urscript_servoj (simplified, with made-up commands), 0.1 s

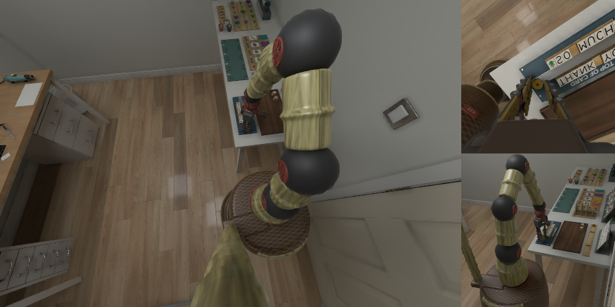R joints 6 12 34 107 0 26 -60, 493 -45 51, 1 0 -100, 81 -58 1, 30. Torso joints 203. Base. Camera 32 177 869, 36 -9 -93, -25 -97 0
servoj([0.1005, 0.2049, 0.5915, 1.8750, 0.0039, 0.4592, -1.0548])
rq_move(197)
set_torso([0.203])
set_base([0.000, 0.000, 0.0000])

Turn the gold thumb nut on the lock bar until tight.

servoj([0.0972, 0.2049, 0.5931, 1.8729, -0.0021, 0.4614, -1.5700])
set_base([0.000, 0.000, 0.0002])
